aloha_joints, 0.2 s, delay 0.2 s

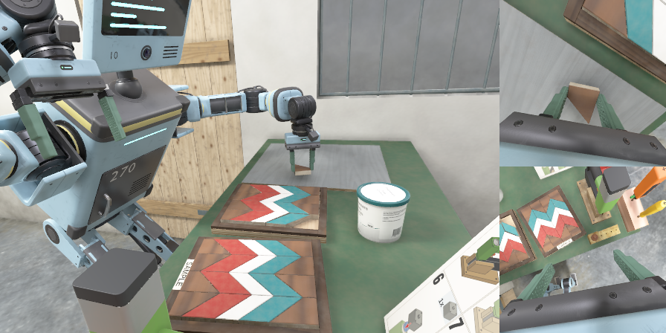R joints 163 66 -77 120 -70 115 -123, 399 -332 331, 33 -8 -94, -1 -100 8, 110. L joints 124 53 -87 96 90 -92 -20, 558 313 54, 0 0 -100, -89 -45 0, 53. Torso joints 268. Base. Camera 826 -625 444, -42 83 -36, 90 42 -7
[2.170, 0.921, -1.518, 1.667, 1.562, -1.609, -0.357, 0.48, 2.837, 1.152, -1.341, 2.099, -1.226, 2.005, -2.142, 1.00, 0.268, 0.000, 0.000, 0.000]

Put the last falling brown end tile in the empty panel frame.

[2.215, 0.794, -1.530, 1.598, 1.591, -1.630, -0.054, 0.45, 2.839, 1.152, -1.340, 2.097, -1.225, 2.007, -2.142, 1.00, 0.267, 0.000, 0.000, 0.000]
